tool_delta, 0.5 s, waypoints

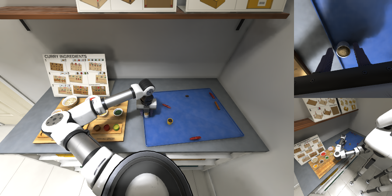R -3 567 377, 0 100 0, 100 0 1, 48. Base. Head 0 48. Camera 594, 0 74 67, 100 0 0

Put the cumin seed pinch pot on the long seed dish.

R500500500500500500483 B500500500 E499500
